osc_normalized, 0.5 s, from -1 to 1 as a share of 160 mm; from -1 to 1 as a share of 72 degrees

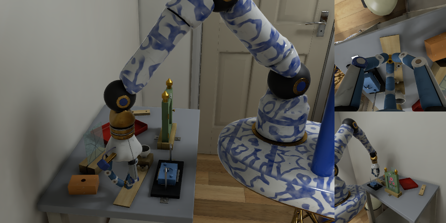R 404 327 55, 0 1 -100, 87 -50 0, 8, tips 0 -12 146, 11 6 145, -10 6 146. Base. Camera 29 888 608, 37 -81 -46, -91 -41 0

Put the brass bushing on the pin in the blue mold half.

[-0.291, -0.475, 0.201, -0.002, 0.001, -0.021, 1.00, 0.000, 0.000, 0.000, 0.000, 0.000, 0.000, 0.000, 0.000, 0.000, 0.000, 0.000, 0.000]
